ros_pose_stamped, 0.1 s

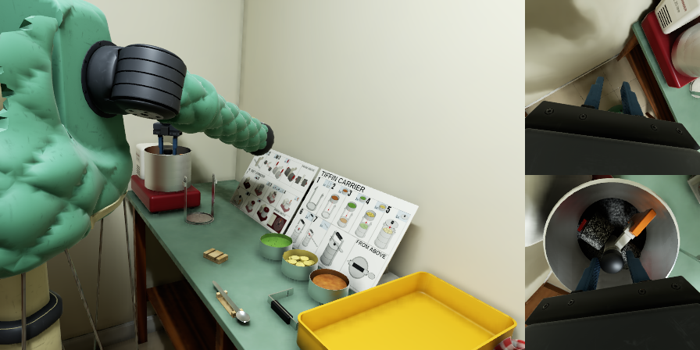R 798 113 1079, 1 -1 -100, 17 -99 1, 47. L 588 420 1134, 40 4 -91, 9 -100 0, 32. Base. Camera -616 -657 1442, 93 23 -27, 26 -96 7
right_pose: {position: {x: 0.7975, y: 0.1128, z: 1.0789}, orientation: {x: 0.996, y: 0.086, z: 0.003, w: 0.005}}
right_gripper: {position: 0.0472}
left_pose: {position: {x: 0.5884, y: 0.4205, z: 1.1341}, orientation: {x: -0.977, y: -0.044, z: -0.207, w: 0.009}}
left_gripper: {position: 0.0320}
base: {forward: 0.0000, left: 0.0000, turn_left: 0.000}

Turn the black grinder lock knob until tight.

right_pose: {position: {x: 0.7982, y: 0.1129, z: 1.0792}, orientation: {x: 0.949, y: 0.316, z: 0.001, w: 0.001}}
left_pose: {position: {x: 0.5885, y: 0.4202, z: 1.1341}, orientation: {x: -0.977, y: -0.044, z: -0.207, w: 0.009}}
base: {forward: 0.0001, left: 0.0000, turn_left: 0.000}
